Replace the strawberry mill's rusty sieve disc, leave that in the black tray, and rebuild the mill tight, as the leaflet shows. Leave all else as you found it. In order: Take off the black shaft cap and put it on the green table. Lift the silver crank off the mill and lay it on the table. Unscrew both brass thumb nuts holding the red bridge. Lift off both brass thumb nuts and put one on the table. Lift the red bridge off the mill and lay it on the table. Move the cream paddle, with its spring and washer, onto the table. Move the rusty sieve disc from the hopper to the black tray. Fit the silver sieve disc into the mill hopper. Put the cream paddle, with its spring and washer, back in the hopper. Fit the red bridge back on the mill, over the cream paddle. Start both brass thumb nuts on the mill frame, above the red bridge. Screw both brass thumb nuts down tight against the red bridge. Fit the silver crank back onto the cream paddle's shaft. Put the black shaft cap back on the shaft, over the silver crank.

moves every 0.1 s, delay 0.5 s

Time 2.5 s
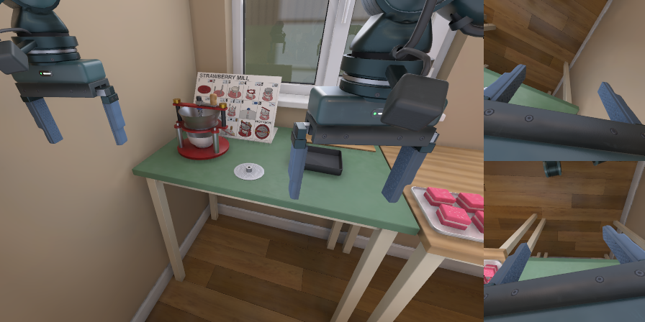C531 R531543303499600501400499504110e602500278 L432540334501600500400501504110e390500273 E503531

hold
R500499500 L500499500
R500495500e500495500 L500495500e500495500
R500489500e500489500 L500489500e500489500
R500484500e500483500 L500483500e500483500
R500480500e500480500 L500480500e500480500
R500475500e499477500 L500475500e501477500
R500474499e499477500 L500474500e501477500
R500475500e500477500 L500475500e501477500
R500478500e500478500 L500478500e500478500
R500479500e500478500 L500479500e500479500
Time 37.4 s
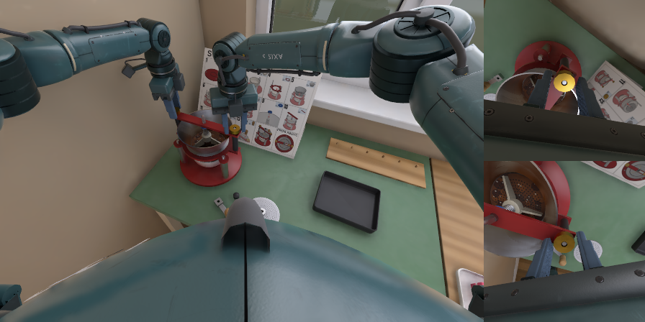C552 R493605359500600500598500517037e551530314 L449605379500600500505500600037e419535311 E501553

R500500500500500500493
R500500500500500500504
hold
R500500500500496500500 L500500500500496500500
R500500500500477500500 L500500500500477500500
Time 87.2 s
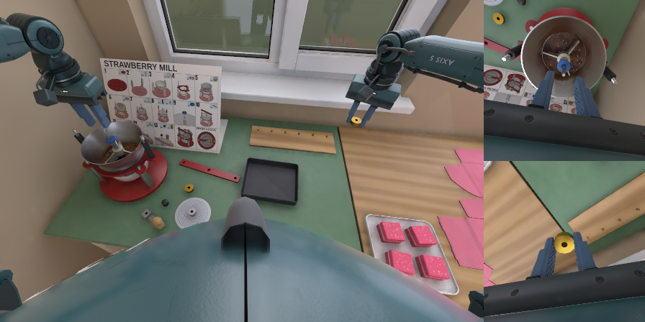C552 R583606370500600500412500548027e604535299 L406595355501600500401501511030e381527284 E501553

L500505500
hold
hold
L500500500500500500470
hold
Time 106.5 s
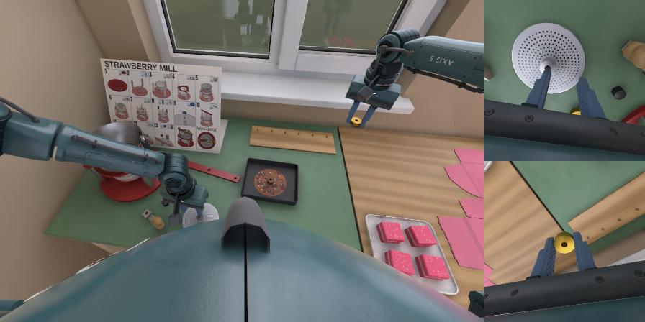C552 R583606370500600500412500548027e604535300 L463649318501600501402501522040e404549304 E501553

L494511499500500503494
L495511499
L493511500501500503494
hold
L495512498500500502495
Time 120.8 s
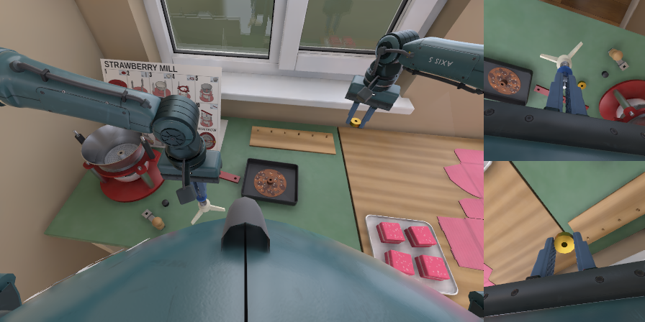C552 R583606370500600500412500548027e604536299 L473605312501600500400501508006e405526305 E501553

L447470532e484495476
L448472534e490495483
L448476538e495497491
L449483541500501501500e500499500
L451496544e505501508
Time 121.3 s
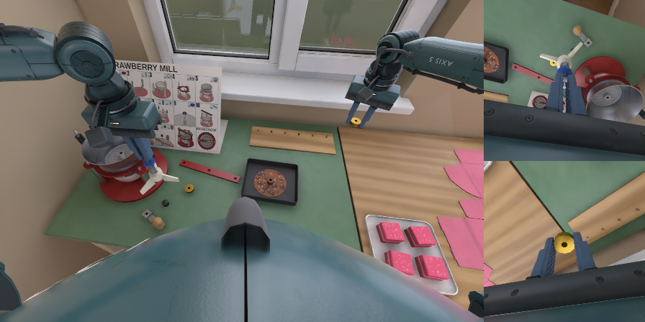C552 R583606370500600500412500548027e604535299 L445586323500600500400500509006e383520285 E501553

L455510544e509505515
L468532534e508512515
L481547522e506516513
L492549510e503517508
L498540504e503513507
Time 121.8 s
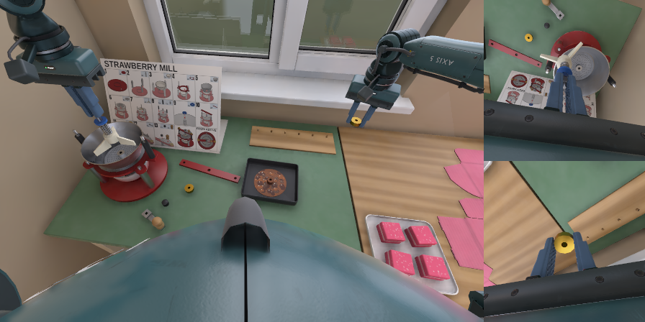C552 R583606370500600500412500548027e604535299 L418573342500600499401500511006e379519278 E501553

L500527501
L500517500
L500508499
hold
hold
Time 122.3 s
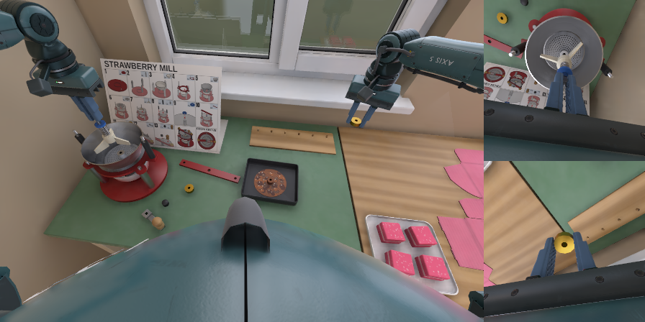C552 R583606370500600500412500548027e604535299 L406592355500600500401500511006e382524284 E501553

L500500500
hold
L500502500
L500503500
L500504500
L500504500
L500504500
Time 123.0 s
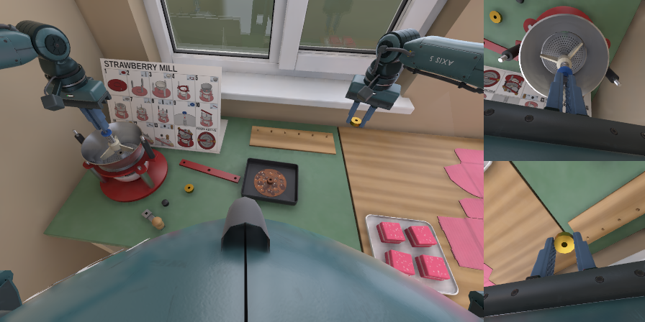C552 R583606370500600500412500548027e604535299 L406598355500600500401500510006e382527285 E501553

L500503500
L500503500
L500503500
L500503500
L500503500
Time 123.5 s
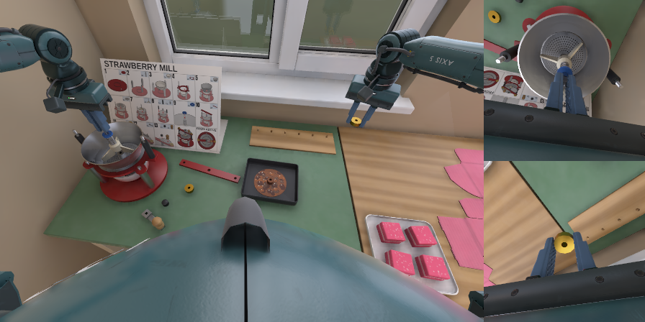C552 R583606370500600500412500548027e604535299 L406599355500600500401500510006e382528286 E501553

L500503500
L500503500
L500504500
L500504500
L500503500
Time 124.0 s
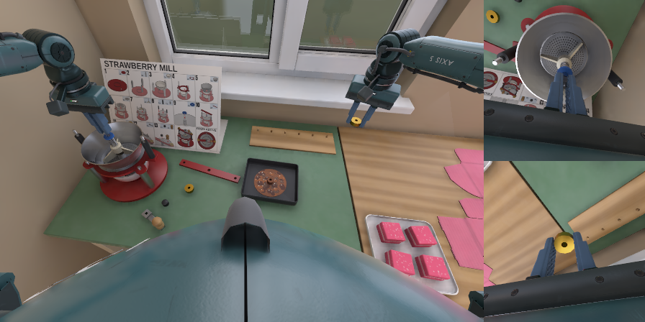C552 R583606370500600500412500548027e604535299 L406601355500600500401500510006e382529286 E501553

L500502500
L500502500
L500503500
hold
hold
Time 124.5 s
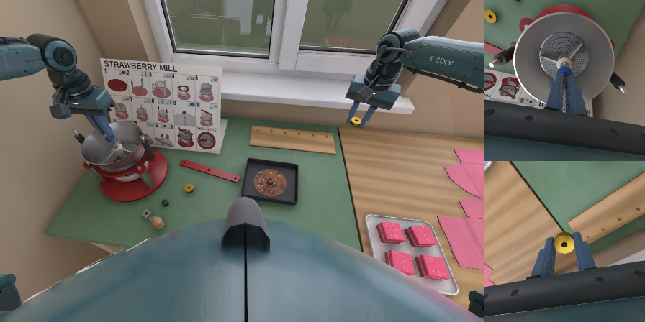C552 R583606370500600500412500548027e604535299 L406603355500600500401500510006e383529286 E501553

L500500499
L500499499
L501499499
hold
L501500500
L501502500
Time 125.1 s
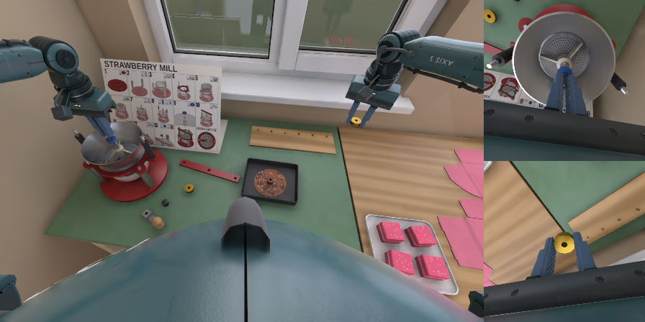C552 R583606370500600500412500548027e604535299 L406604355500600500401500510006e383530287 E501553

hold
hold
L500500500
hold
hold
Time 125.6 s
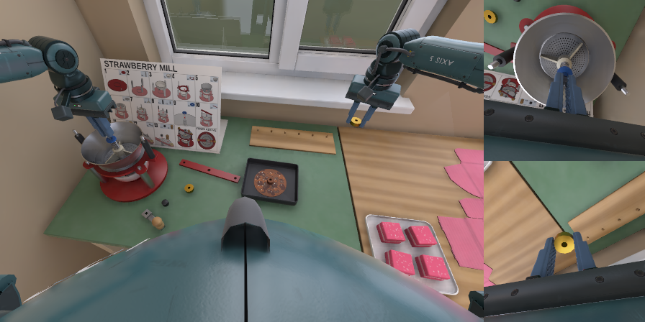C552 R583606370500600500412500548027e604535299 L406604355499600500401499510006e383530286 E501553

hold
L500500500500500500514
hold
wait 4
L500486500500500499524
L504473502500498499500
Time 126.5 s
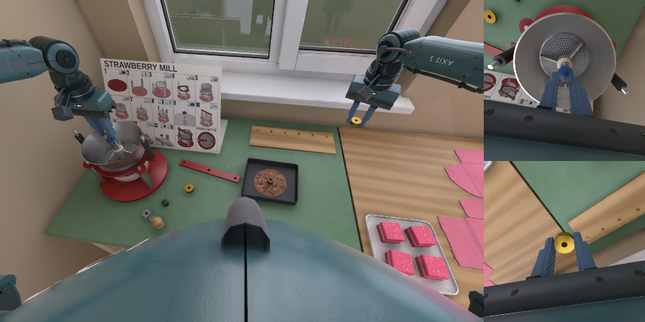C552 R583606370500600500412500548027e604535299 L406604355499600500401499510020e383530286 E501553

L520473514500491500500
L538485525500483501500
L552501528500476501500e536497535
L558515523500472500500e538501532
L560526514501469500500
L558532507501467500500
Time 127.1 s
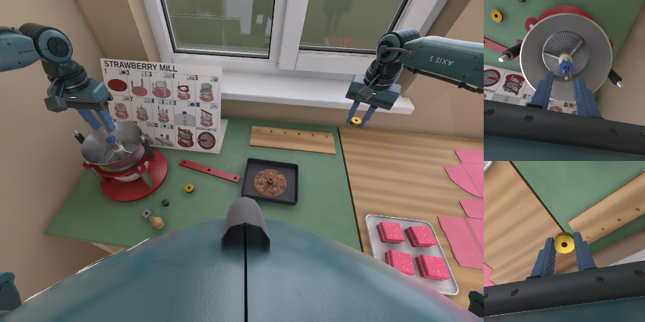C552 R583606370500600500412500548027e604535299 L408597356500600500400500508037e382528286 E501553

L555537500501466500500
L553541495501466500500e532516517
L548546490501467500500
L542549487501469500500
L534553486501472500500
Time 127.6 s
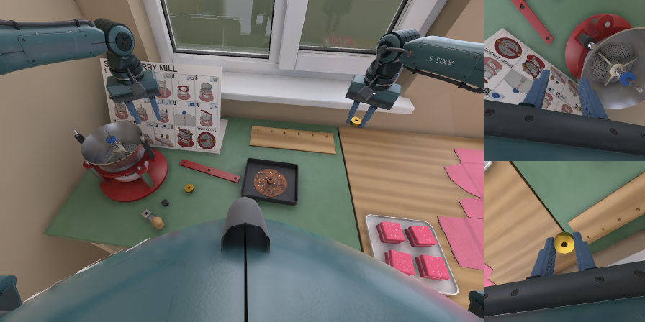C552 R583606370500600500412500548027e604535299 L436603367500600499408500461044e400528302 E501553

L525553487501476500500e524526505
L515544491500482499500
L507533495500488499500
L502518498
hold
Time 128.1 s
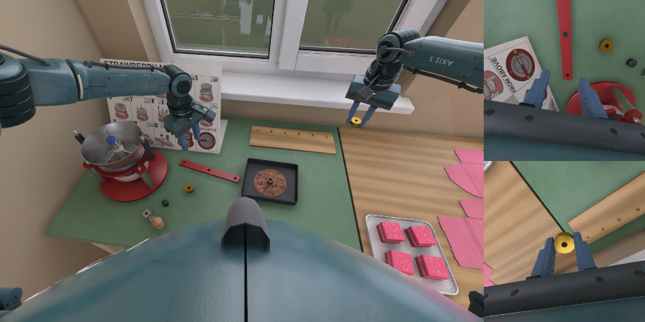C552 R583606370500600500412500548027e604535299 L462626363500600500446500416044e416539310 E501553

hold
hold
L499509500
L499517499
L499519498
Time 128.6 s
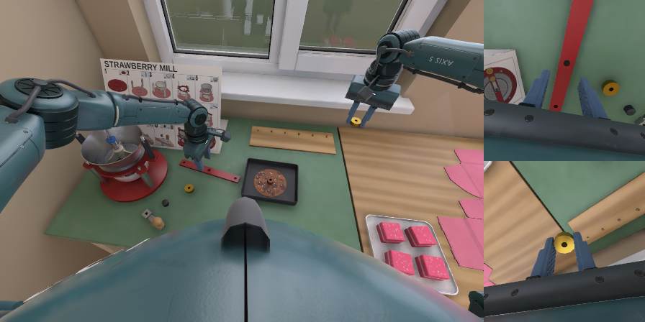C552 R583606370500600500412500548027e604535299 L467644360500600500467500405044e425550311 E501553

L500515500
L500512500
L500509500
L500505500
hold
hold
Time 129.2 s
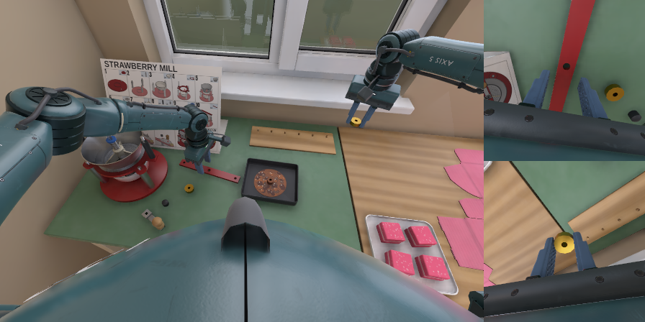C552 R583606370500600500412500548027e604535299 L467649359500600500467500406044e426554311 E501553

L500500500500499500471
hold
hold
hold
hold
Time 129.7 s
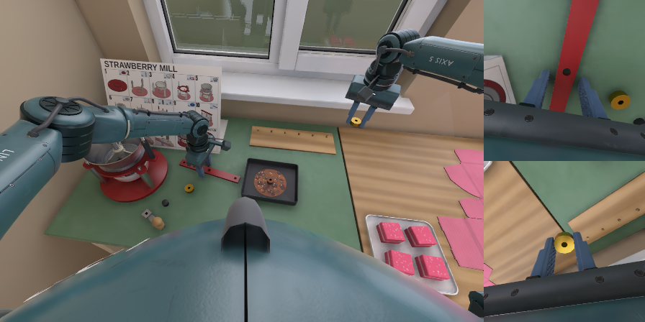C552 R583606370500600500412500548027e604535299 L467654359500600500467500406044e428557310 E501553

hold
hold
hold
L500484500
L499467501
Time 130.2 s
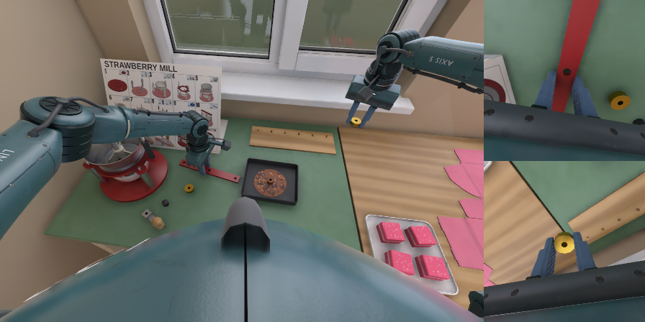C552 R583606370500600500412500548027e604535299 L467654359500600500468500405025e428557310 E501553

L496453504e484465504
L492448504e482464502
L487445507e479466498
L482448508e480470496
L477450510500499500500
L472453511500498500500
L468457510500496500500
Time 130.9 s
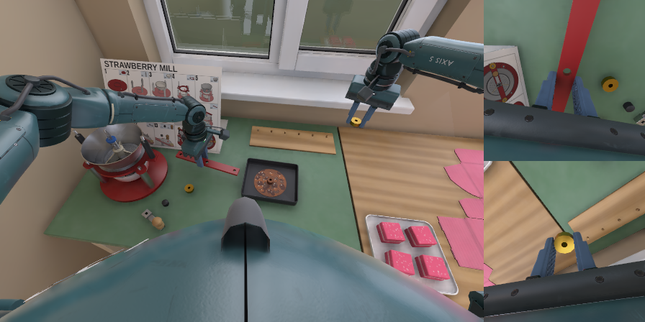C552 R583606370500600500412500548027e604535299 L466639360500600500468500405025e423549311 E501553

L463460509499495501500
L459464507499495501500
L456468505500495500500e478484486
L451472501500494500500e475486483
L449477496500494500500e474490482
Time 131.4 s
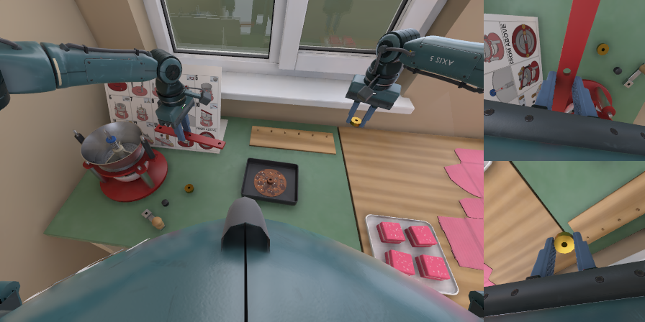C552 R583606370500600500412500548027e604535299 L453610365501600500470501405025e410531308 E501553

L449483491500494500500e472493478
L448489486500495500500e471496476
L450496481500495500500e471499474
L454503478500496500500
L465511480500496500500
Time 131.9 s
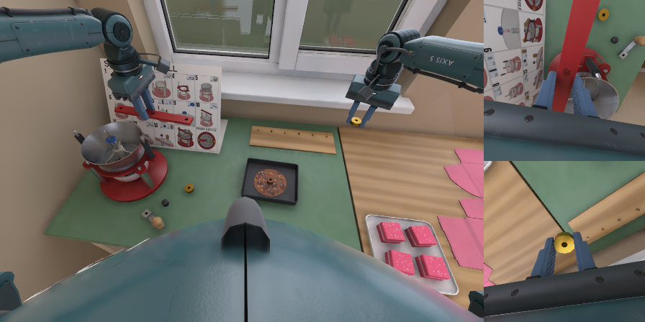C552 R583606370500600500412500548027e604535299 L431595367500600500479500402025e400525302 E501553

L479515485
L491511493499499501500
L497504498
hold
hold
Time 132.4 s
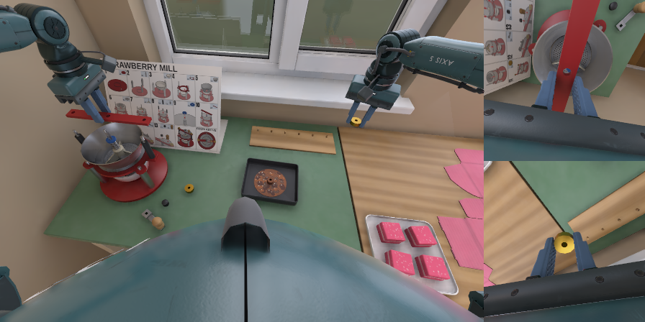C552 R583606370500600500412500548027e604535299 L405593358500600501488501401025e385524288 E501553

hold
L501501500
L501503500
L501504500
L500503500
L500504499
L500505499
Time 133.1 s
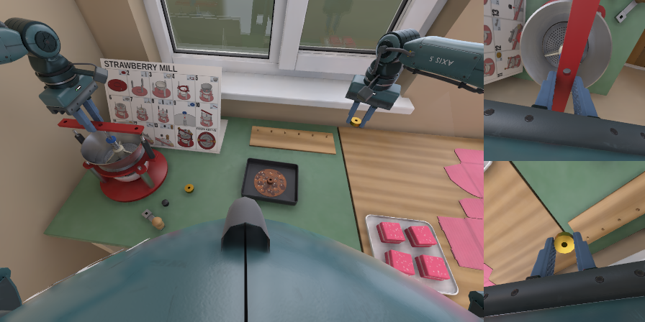C552 R583606370500600500412500548027e604535299 L402597355500600500489500401025e382526285 E501553

L500506500
L500505500
L500504500
L500503500
L500503500
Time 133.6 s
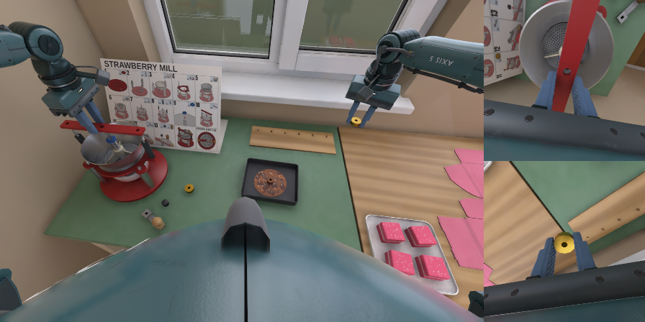C552 R583606370500600500412500548027e604535299 L402599355500600500489500401025e382527285 E501553

L500503500
L500503500
L500503500
L500503500
L500503500
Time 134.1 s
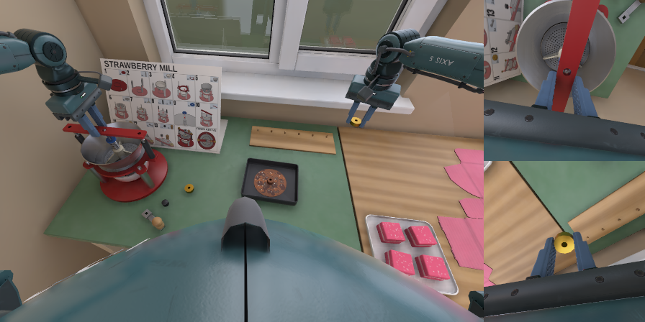C552 R583606370500600500412500548027e604535299 L402601355500600500489500401025e382527285 E501553

L500502500
L500502500
L500503500
L500503500
L500503500
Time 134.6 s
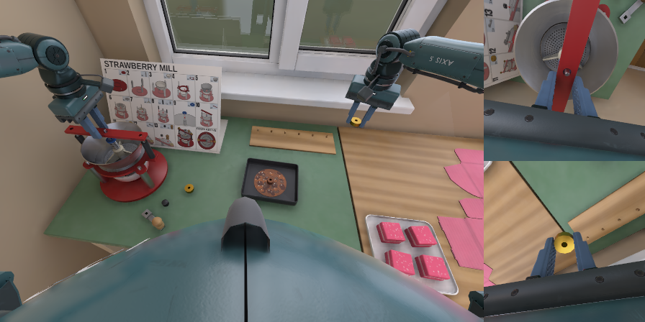C552 R583606370500600500412500548027e604535299 L402603355500600500489500401025e382528286 E501553

L500503500
L500505499
L499508499500500500500
L500498501
L500492501
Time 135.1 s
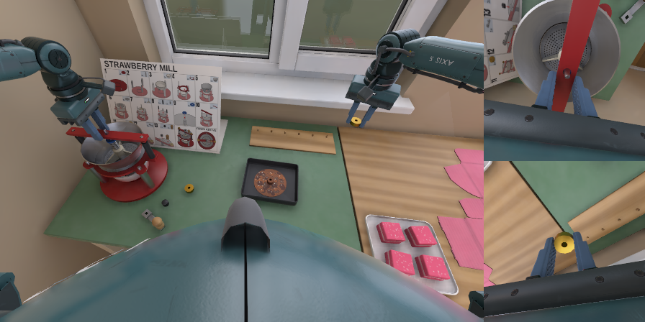C552 R583606370500600500412500548027e604535299 L402605355500600500489500401025e382529286 E501553

hold
hold
hold
hold
L500500499
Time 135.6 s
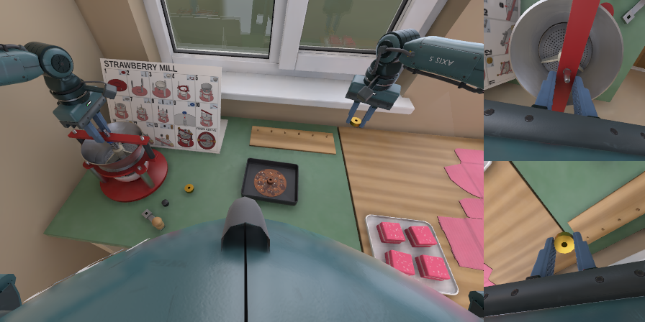C552 R583606370500600500412500548027e604535299 L402606355500600500489500401025e382529286 E501553

L500499499
L500498500
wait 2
L500501500
L500502500
L500503500
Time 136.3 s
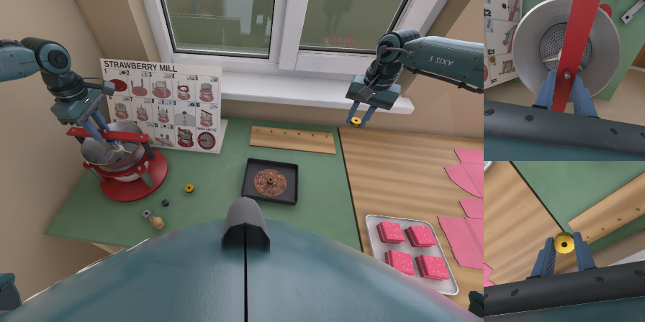C552 R583606370500600500412500548027e604535299 L402605355500600500489500401025e382529286 E501553

L500504500
L499507499
L500500500500500500500
L499500500
hold
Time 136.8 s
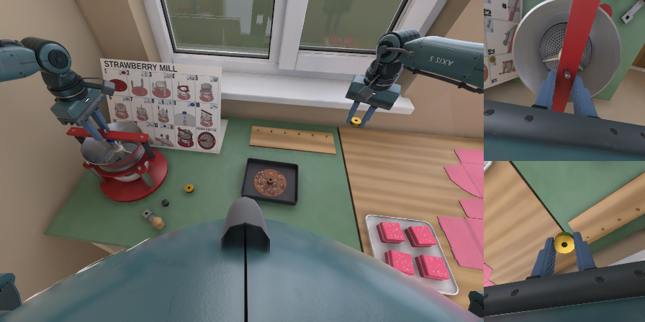C552 R583606370500600500412500548027e604535299 L402605355500600500489500401025e382529286 E501553

hold
hold
hold
hold
L500498499
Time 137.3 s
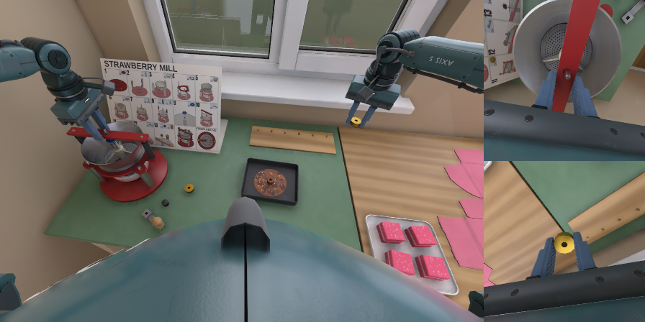C552 R583606370500600500412500548027e604535299 L402605355500600500489500401025e382529286 E501553

L500497499
hold
hold
hold
L500501500
L500502500
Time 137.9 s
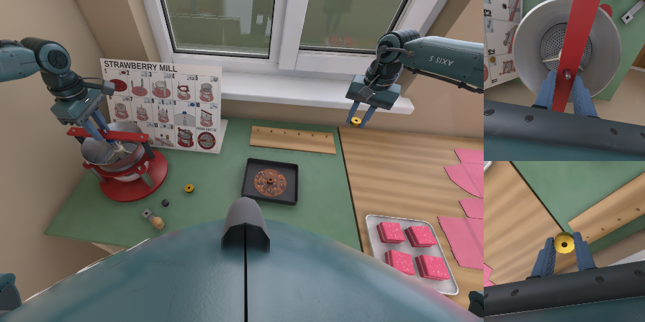C552 R583606370500600500412500548027e604535299 L402605355500600500489500401025e382529286 E501553

L500503500
L500504500
L499507500
L500500500500500500500
L499500499
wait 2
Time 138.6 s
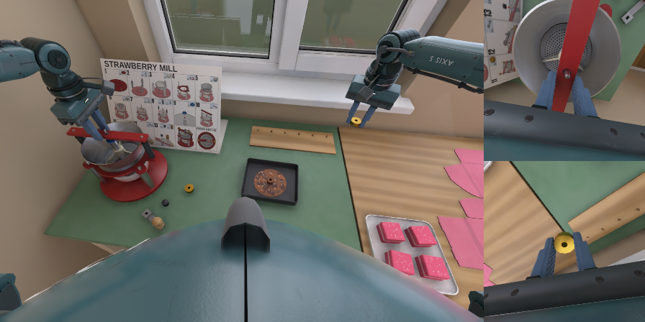C552 R583606370500600500412500548027e604535299 L402605355500600500489500401025e382529286 E501553

hold
hold
hold
L500498500499500501500
L500497500
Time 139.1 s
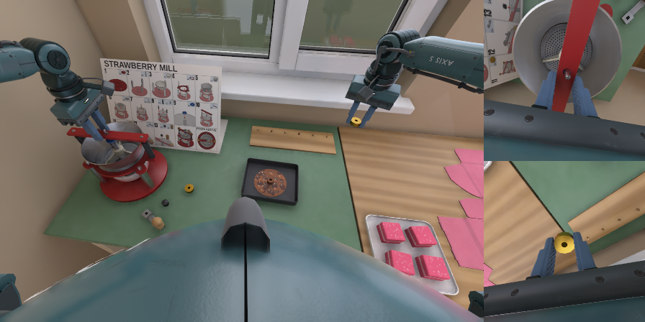C552 R583606370500600500412500548027e604535299 L402605355501600500489500401025e382530285 E501553

L500498500500500500500
hold
L500500500
L500501500
L500502500
L500503500
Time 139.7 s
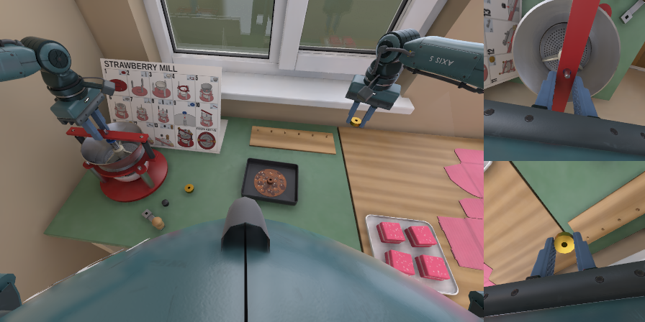C552 R583606370500600500412500548027e604535299 L402604355500600500489500401025e382529286 E501553

L499504500
L499507500
L500500500500500500500
hold
hold
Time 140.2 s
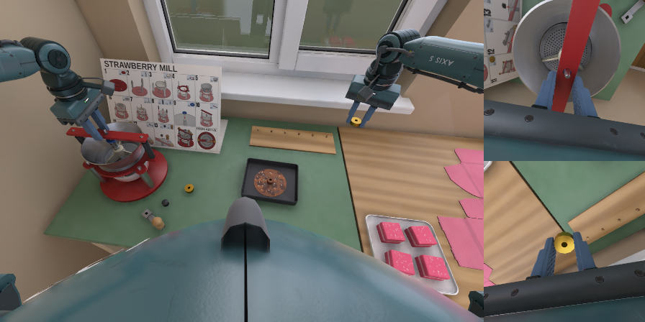C552 R583606370500600500412500548027e604535299 L402605355500600500489500401025e382530286 E501553

hold
hold
hold
L499500500
L499499500
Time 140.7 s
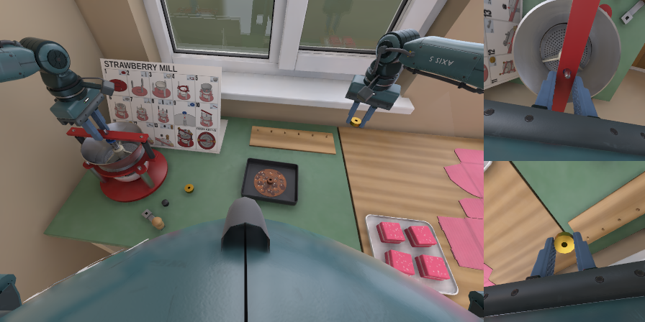C552 R583606370500600500412500548027e604535299 L402605355501600500489500401025e382530285 E501553

L499498500
hold
L499499499
hold
L500501499
L500503500
L499504500
L499505500
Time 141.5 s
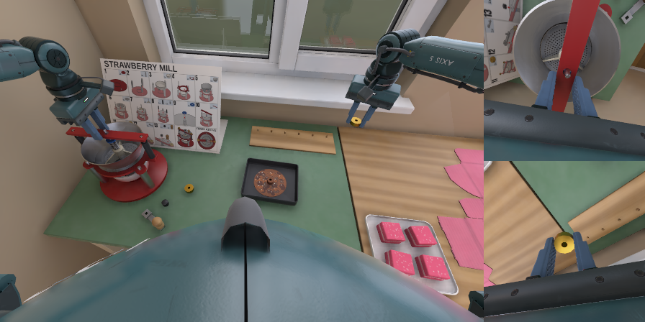C552 R583606370500600500412500548027e604535299 L402604355501600500489500401025e382530285 E501553

L499507500
L499500500
hold
hold
hold
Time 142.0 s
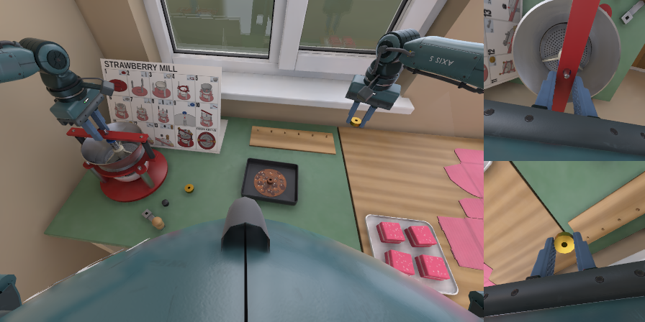C552 R583606370500600500412500548027e604535299 L402605355501600500489501401025e382530285 E501553

hold
hold
hold
L499499500500500501500
L499498500
L500498500
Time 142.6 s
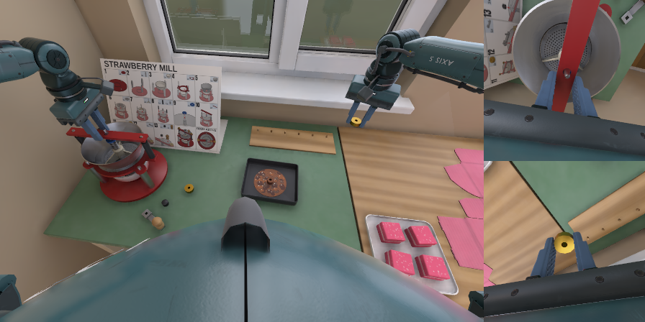C552 R583606370500600500412500548027e604535299 L402605355501600500489500401025e382530285 E501553

L500499500
L500500500
L500502500
L499503501
L499504501
L499506500
L500500500500500500500
L499500500
